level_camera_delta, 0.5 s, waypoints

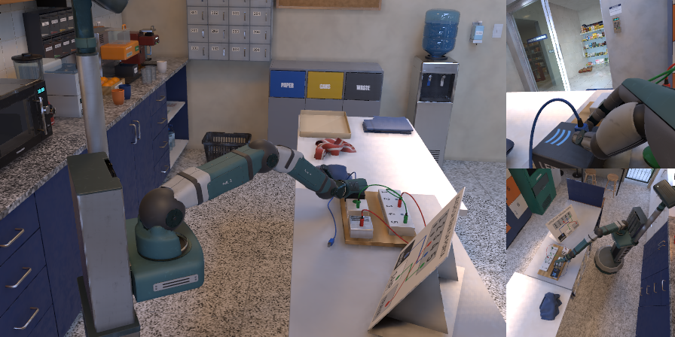R 393 782 1726, 15 54 83, 98 -19 -5, 0, tips 21 37 124, 16 57 125, 6 46 62. Base. Camera 855, 0 38 93, 100 -1 0

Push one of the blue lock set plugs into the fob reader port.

R500514500499500501501t498531485i507468482m500500500 B500500500
